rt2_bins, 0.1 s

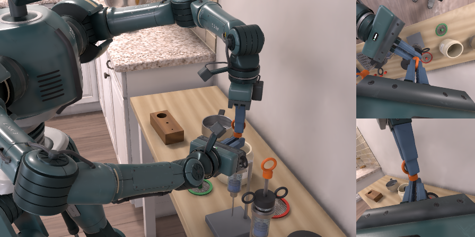R 542 54 279, 32 94 -14, 95 -32 1, 7. L 544 54 323, 1 0 -100, -9 100 -1, 6. Base. Camera 688 -806 847, -28 82 -51, 95 32 0

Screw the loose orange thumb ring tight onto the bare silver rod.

0 128 128 128 128 128 128 255 128 128 128 128 128 87 255 128 128 128
